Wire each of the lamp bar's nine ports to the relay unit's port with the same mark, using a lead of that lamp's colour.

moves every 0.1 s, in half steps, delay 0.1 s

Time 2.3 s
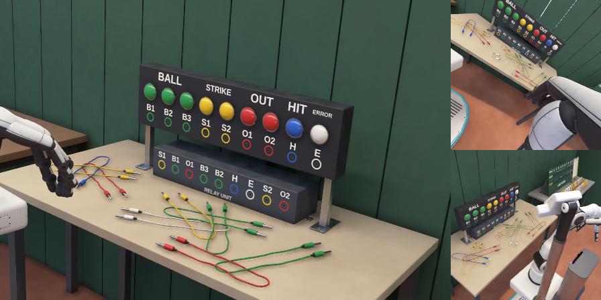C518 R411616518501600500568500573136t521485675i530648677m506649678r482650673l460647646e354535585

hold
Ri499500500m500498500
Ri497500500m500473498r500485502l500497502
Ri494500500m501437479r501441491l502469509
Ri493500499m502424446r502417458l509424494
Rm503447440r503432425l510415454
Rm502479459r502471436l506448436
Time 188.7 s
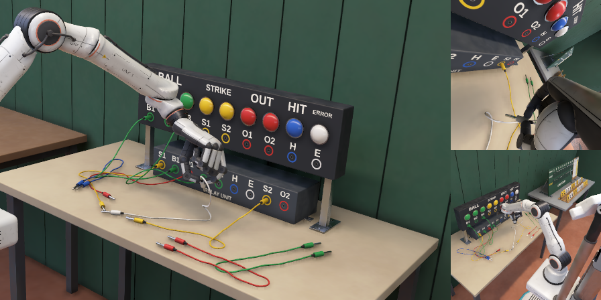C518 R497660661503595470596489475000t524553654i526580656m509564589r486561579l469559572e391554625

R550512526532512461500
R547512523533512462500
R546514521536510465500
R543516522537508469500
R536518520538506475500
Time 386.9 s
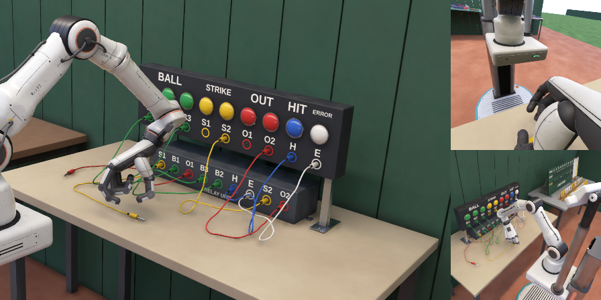C518 R445678657518590460405505470025t523534655i524599656m509562605r486557594l469556585e410559635

R512520525497450506500
R512518525499458504500
R510514521500466506500
R509508514500474503500
R506506508501484501500
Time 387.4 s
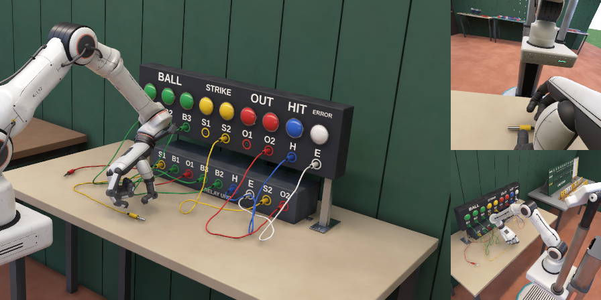C518 R449682663526590466421500439025t523534655i524599656m509562605r486557594l469556585e407563642

hold
R500500500500498500500
R499500499
hold
hold
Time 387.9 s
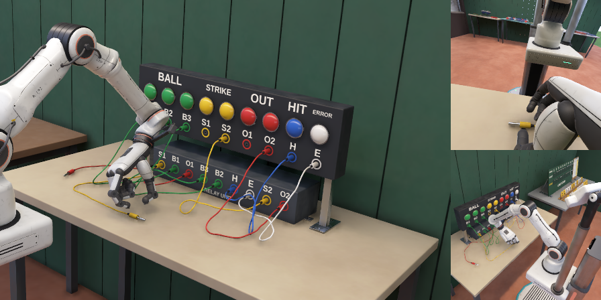C518 R449682664528591468424500434025t523534655i524599656m509562605r486557594l469556585e407564643

R490514499500498500500t501505500i500499500
R483526498500496500500t501508500i500495500
R484532496
R491530495t500503500i500495500
R496526496i501495500
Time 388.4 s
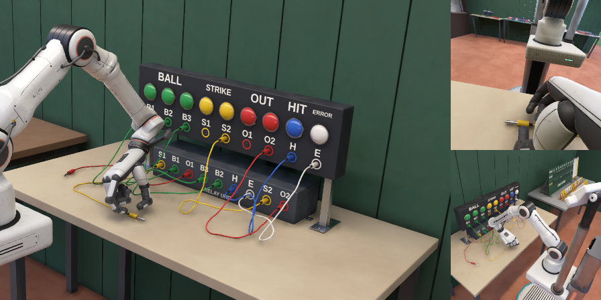C518 R447688663528590468426500433016t524541655i524595656m509562605r486557594l469556585e406565645

R499520499i501495500
R499516499t500501500i500495500
R499510499t500503500i500495500
Ri500495500
R500508497t500503500i501495500
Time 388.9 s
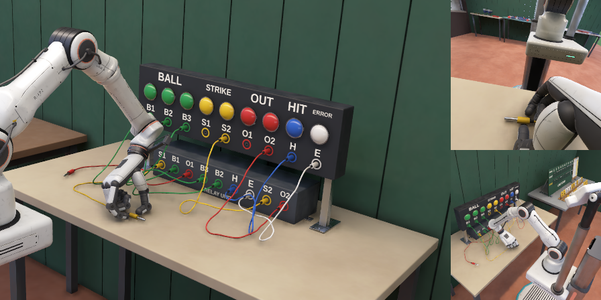C518 R446691664529590469426500433011t525542654i525588656m509562605r486557594l469556585e407567646

Rt499503500i500495500
Rt499503501i500495501
Rt499504501i500496501
Rt499504501i500495501
Rt499504500i501495500
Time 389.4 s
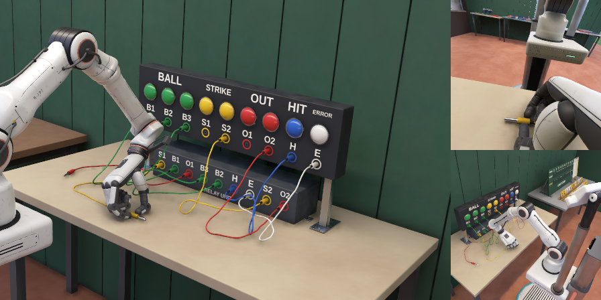C518 R447691664529591469426501433004t525546654i526581657m509562605r486557594l469556585e407567646

Rt499504500i501495500
Rt500503499i501497498r500500499l501500499
Rt500509496i501492495m500500496r500500496l501500496
Rt500515493i502487491
Rt500515494i502486492m500500495r500500496l501501496
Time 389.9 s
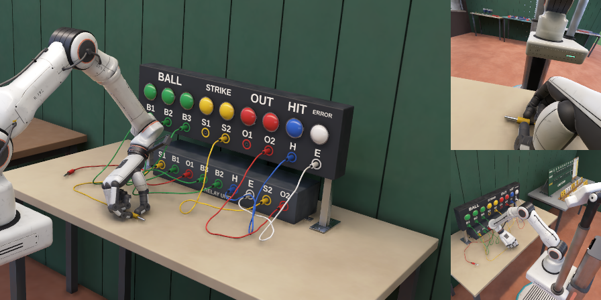C518 R447692664529591469426500433000t526549653i526577655m509562602r486557590l470556582e407567646

R498508496t500516494i503486493m500500495r500500496l501501496
Rt500515494r500500496
Rm500500496r500501496l500501497
R498508496m500500496r499501496l500501497
hold
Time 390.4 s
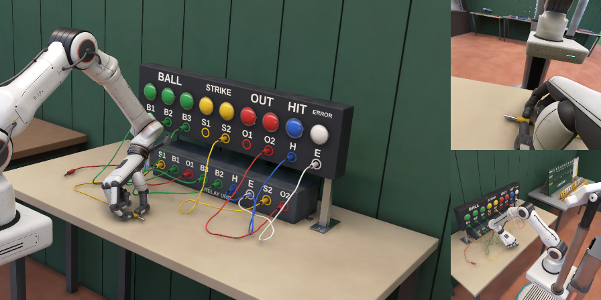C518 R446692664529591469426501433000t526549654i529577656m509562596r487557585l470558577e407567646

Rm500500496r499501497l500501497
R498504496
R498488496m500501497r500502498l500501498
R498468496500502500500
R499450499504508498500t502513494i500488493m500502498r500502498l500501499
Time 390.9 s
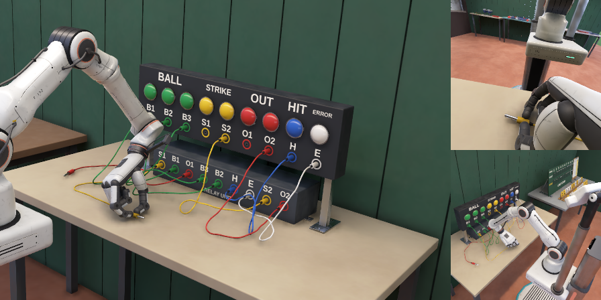C518 R446688663529591469425501433000t525550654i529577656m509563590r486559581l469559573e406565644

R499446499510518498500t502509496i499492496m500502498l500500499
R499452501518534495500i499491495r499502498
R499458507522546494500t502511495i500490494
R500462511525550494500t502513494i501489493r500501500
R502466516525552494500t502515493i502487492
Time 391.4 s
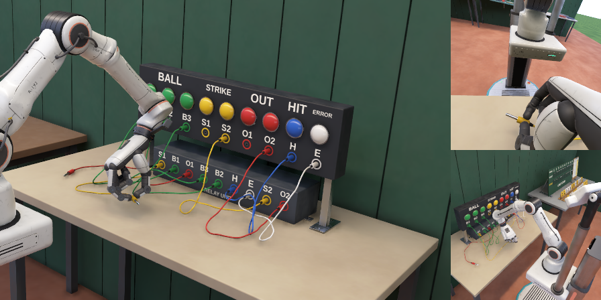C518 R446676665525594475410512457000t525550654i526577656m509565588r485561579l468559572e405556635

R505468518525552494500
R506468522525550494500t502517493i503485492
R508470524524550495500
R508470527523552497500
R509470528523552499500
